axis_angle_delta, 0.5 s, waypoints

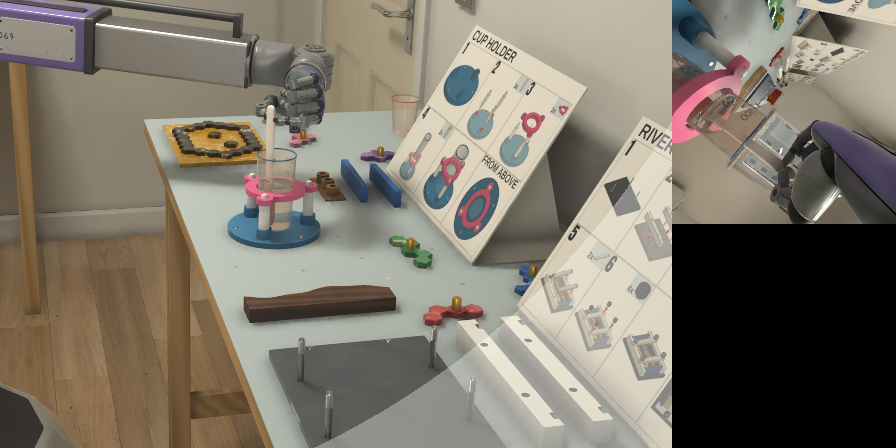R 704 -309 189, -69 -72 -2, 72 -69 0, 0, tips 17 37 104, 19 58 104, 7 33 70, -8 29 64, -17 31 56. Base. Camera 817 -1889 659, 0 93 -37, 100 2 4

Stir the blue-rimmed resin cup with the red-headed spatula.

position: 1.2 3.6 0.0; rotation: -0.73 0.24 0.64 0.1; thumb: 0.0 0.2 -0.2; index: 0.1 -0.6 -0.3; middle: 0.0 0.0 0.0; ring: 0.0 0.0 -0.1; little: 0.1 0.0 0.1
base: 0.0 0.0 0.0
